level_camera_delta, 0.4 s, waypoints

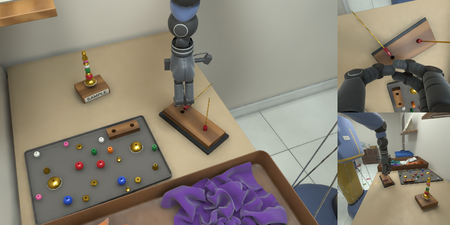R 44 725 700, 2 100 -4, 12 -4 -99, 0, tips 0 -9 158, 15 7 159, -15 6 160. Base. Camera 820, 1 75 66, 100 -1 0

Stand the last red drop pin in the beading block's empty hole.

R500500500501500500520t500483502i500516501m500516501
